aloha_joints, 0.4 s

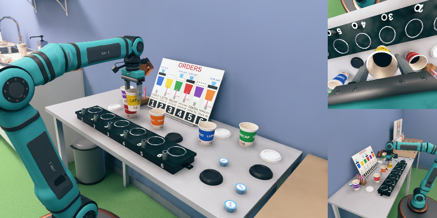R joints -35 -21 111 -1 90 12, 376 218 182, 1 -1 -100, -39 92 -1, 69. Base. Camera 60 -871 572, 37 85 -37, 92 -39 2
[-0.612, -0.358, 1.932, -0.013, 1.568, 0.211, 0.63, 0.000, 0.000, 0.000]

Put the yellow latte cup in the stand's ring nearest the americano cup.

[-0.927, -0.348, 1.958, -0.001, 1.533, 0.527, 0.59, 0.000, 0.000, 0.000]
